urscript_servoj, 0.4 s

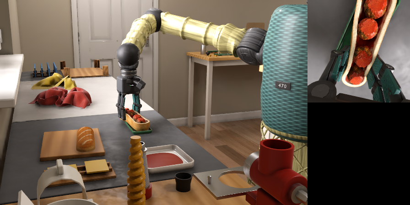R joints 133 72 39 122 -85 -76 -35, 587 -415 41, 0 -1 -100, 98 -19 0, 46. Torso joints 596. Base. Camera 1354 693 420, -61 -76 -24, -78 63 0
servoj([2.3199, 1.2522, 0.6824, 2.1275, -1.4794, -1.3224, -0.6113])
rq_move(149)
set_torso([0.596])
set_base([0.000, 0.000, 0.0000])

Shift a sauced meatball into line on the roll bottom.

servoj([2.3211, 1.2789, 0.6842, 2.1699, -1.4998, -1.3339, -0.3905])
rq_move(151)
set_base([0.000, 0.000, -0.0001])
